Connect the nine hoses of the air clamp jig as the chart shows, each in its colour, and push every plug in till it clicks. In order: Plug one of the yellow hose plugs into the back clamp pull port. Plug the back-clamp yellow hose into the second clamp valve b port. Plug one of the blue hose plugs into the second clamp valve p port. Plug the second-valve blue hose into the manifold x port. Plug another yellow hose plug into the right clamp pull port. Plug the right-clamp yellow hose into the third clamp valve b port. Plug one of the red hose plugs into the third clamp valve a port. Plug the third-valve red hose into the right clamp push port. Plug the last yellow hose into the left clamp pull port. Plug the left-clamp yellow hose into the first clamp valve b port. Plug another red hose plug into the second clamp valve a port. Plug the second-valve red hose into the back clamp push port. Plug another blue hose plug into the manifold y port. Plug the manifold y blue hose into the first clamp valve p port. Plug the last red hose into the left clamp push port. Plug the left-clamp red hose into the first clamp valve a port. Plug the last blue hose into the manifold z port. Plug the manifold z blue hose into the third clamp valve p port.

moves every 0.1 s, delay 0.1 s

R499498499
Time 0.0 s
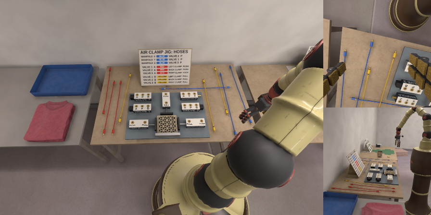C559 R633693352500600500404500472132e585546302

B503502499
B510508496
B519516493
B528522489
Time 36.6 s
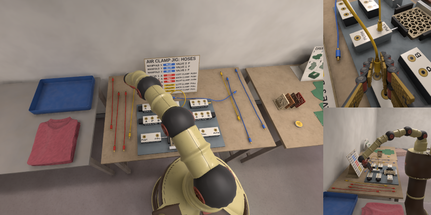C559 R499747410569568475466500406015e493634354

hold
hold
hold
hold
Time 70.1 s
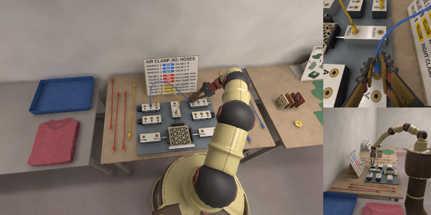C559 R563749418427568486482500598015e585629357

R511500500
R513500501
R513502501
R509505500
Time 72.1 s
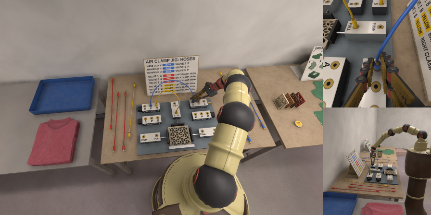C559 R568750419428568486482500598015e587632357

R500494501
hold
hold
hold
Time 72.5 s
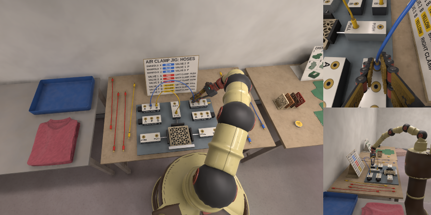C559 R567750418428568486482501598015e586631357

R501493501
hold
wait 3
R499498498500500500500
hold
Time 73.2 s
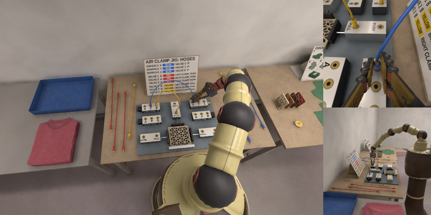C559 R567750418428568486482501598015e586631356

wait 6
R499498499500500500515
R499498499500500500513
hold
hold
hold
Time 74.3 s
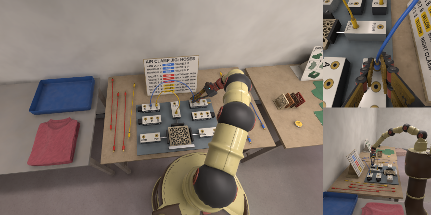C559 R567750419428568486482500598018e586632357

hold
R502495499
R511483501501500500500
R522469505
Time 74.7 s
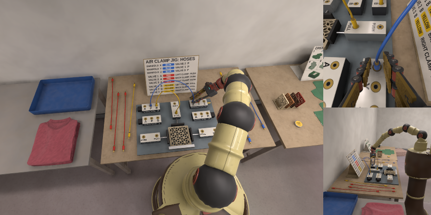C559 R568749419428568486482501598028e587630356

R534458507
R541455507500503498500
R544457508500510494500
R542464505501517490500
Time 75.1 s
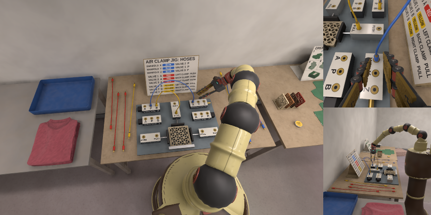C559 R583733422429570490485500599028e594619353

R540476499500524486500
R540486493499528484500
R541496488497529483500
R541502485495529483500
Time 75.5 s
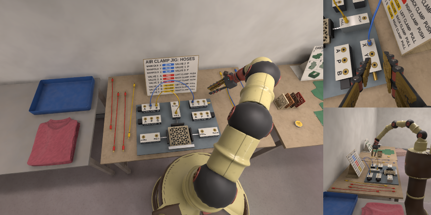C559 R600725422444582512520500598028e596598344

R540508482493530483500
R538510480491530484500
R537511479489530485500
R537511479488529485500
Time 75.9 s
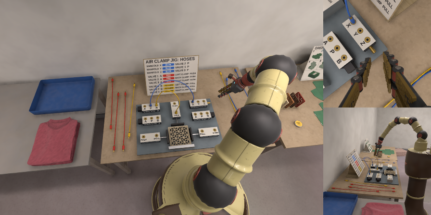C559 R617729415471593521560501580028e596589338

R537511477486529487500
R537510476485530488500
R537510476484530490500
R536510475484529491500
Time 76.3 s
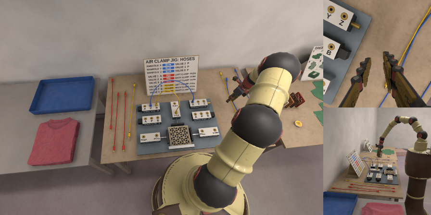C559 R634734404495600506590502543028e597589339

R538510473484527493500
R538512471486523495500
R534519474491515497500
R526526478495507498500
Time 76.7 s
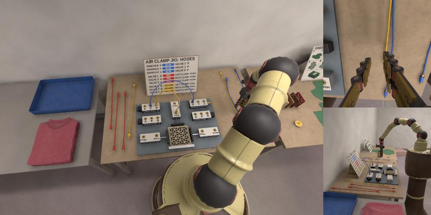C559 R650740393500599489599501512028e604598340

R514525487
R504520494499501499500
R499510499
hold
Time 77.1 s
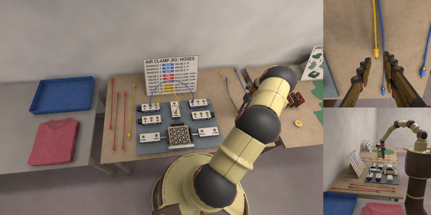C559 R653749390501599486600501509028e606606341

hold
hold
hold
R499501499
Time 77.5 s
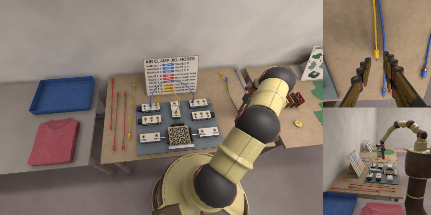C559 R653749391501599486600500509028e607606341

R497511499500499500500
R495524500
R495531500
R497531500
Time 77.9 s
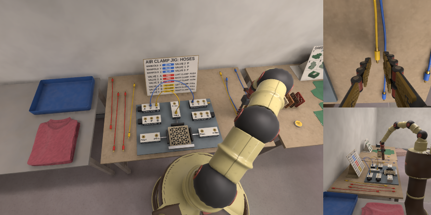C559 R652756391501599486600501510028e607613343

R499523499
R499515498
R500505499
hold
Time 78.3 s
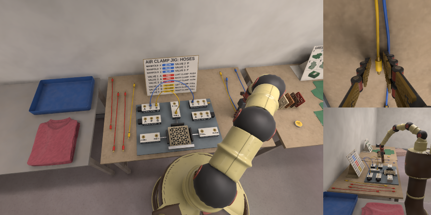C559 R652765391501599486600500510027e608619344

hold
hold
hold
R498502498500499501473
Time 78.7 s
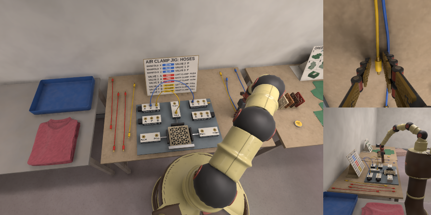C559 R653765392502599487600500510027e608619344

hold
hold
hold
hold
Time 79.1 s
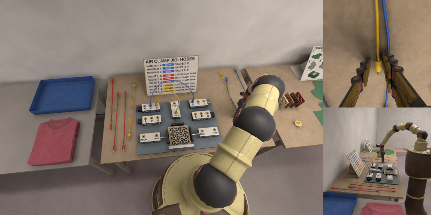C559 R652765392502599487599500510024e608619344

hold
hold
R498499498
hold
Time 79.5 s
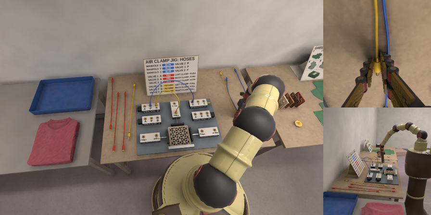C559 R652766391501599487599500511015e608620344

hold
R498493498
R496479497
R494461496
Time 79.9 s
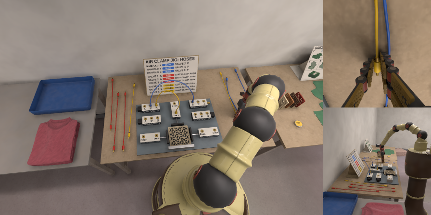C559 R651763390501599487599501511015e607617343

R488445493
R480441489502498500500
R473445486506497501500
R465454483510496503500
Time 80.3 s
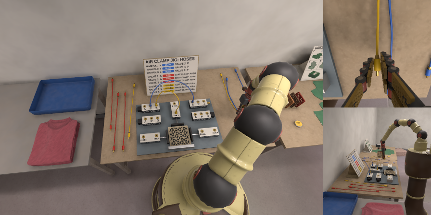C559 R644742387502600491599499513014e601593337

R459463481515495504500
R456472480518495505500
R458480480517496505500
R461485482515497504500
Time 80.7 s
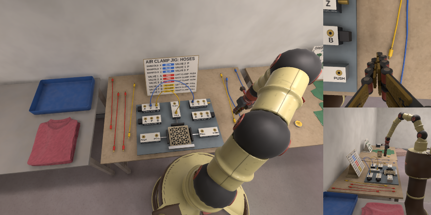C559 R627729381497599515598500520000e594573325

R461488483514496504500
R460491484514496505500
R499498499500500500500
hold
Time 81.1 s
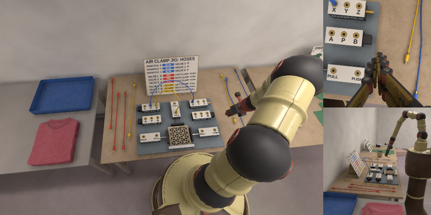C559 R619726378495596527597499523000e590569318

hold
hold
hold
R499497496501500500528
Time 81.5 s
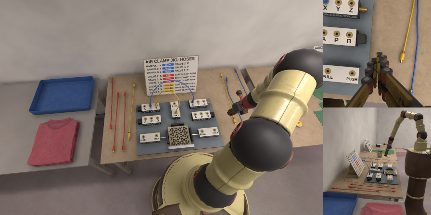C559 R619728377495597524597500522000e590569319

R512502500
R526508506500500500500
R533512508497502499500e519519512
R531512507495504499500e516518513
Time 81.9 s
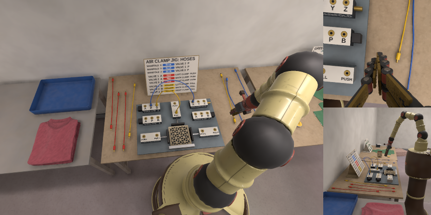C559 R628730380495597523598500521005e597574322

R525509504490508498500
R521506502486511497500
R519507502483512497500
R519508505482513498500
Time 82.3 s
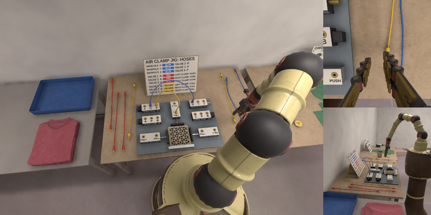C559 R639735381499600502600501506028e601580330

R519510505483512498500
R515517504488509498500
R509522502493505499500
R503523500
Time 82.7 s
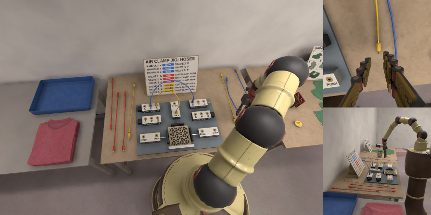C559 R645744383499599486600501494028e603593338

R500517499
R499508499
hold
hold
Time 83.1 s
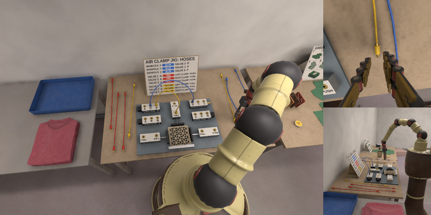C559 R645747383499599487600500494028e604597339

hold
R500512502
R501527505
R500537504
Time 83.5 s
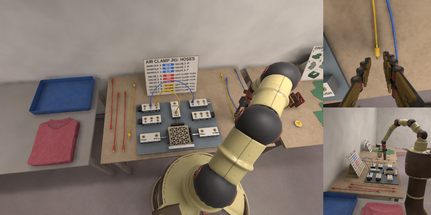C559 R645753385499599486600500494028e606603341

R501535504
R499527501
R499517499
R499506498
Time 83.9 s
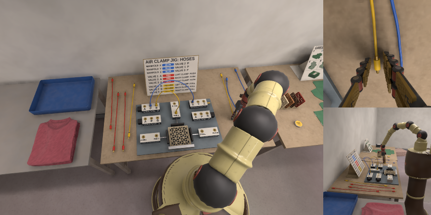C559 R645765385499599486600500494028e606614343

hold
hold
hold
R499500499499500500472
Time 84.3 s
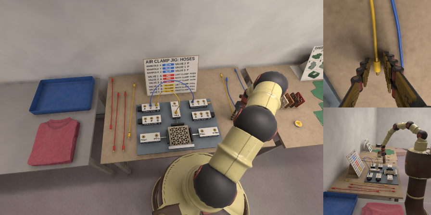C559 R645766386500599487600500494028e607614343

hold
hold
hold
hold
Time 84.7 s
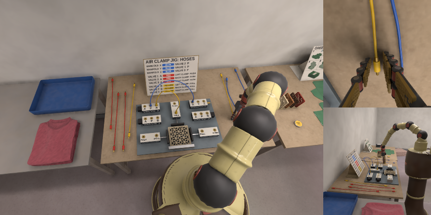C559 R646766386500599486600499494018e606614344

hold
hold
hold
R499496498
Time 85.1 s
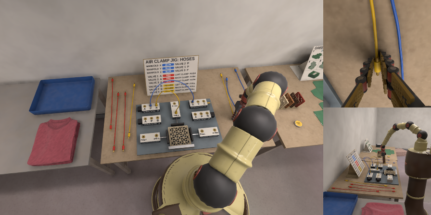C559 R645766386500599486600499494015e606614344

R498484497
R497468495501500500500
R495453491503499500500
R491448485505497500500
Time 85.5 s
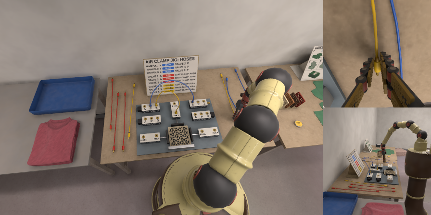C559 R644755383500599488600499495015e605603340

R486455476509495501500
R482467470511493501500
R478482467512492502500
R476492468513492502500
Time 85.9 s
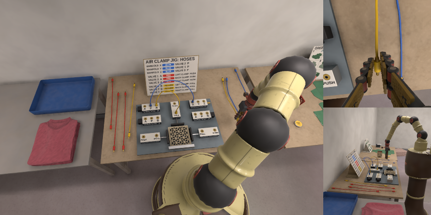C559 R638741374500600504600500504015e602582330

R474497468513492502500
R473497471512492502500
R471496474512492502500
R470495477512492502500
